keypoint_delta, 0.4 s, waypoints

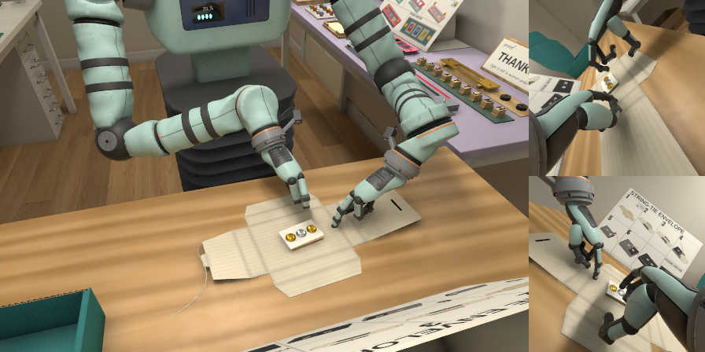R 58 478 509, 26 95 -15, 26 -22 -94, 31, tips 13 10 91, 13 70 91, 5 36 62. L 173 504 488, -2 100 -1, 88 3 48, 0, tips 28 -65 79, 24 -93 102, 5 -34 54. Base. Camera 1290, -1 63 78, 100 2 0

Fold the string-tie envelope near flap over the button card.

R490523528499502504501500495t500500500i500500500m500500500 L497506500507500504507501504t500500500i503510503m500500500 B500500500
